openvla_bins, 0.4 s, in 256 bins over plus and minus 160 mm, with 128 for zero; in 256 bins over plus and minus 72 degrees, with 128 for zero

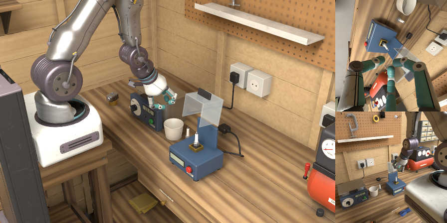R 0 -29 1285, 43 57 70, 70 -70 15, 14, tips 0 -20 120, 9 5 117, -9 5 117. Camera 899, -1 -86 -51

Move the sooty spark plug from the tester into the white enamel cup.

146 173 144 103 101 85 90 128 124 129 136 133 130 120 133 130
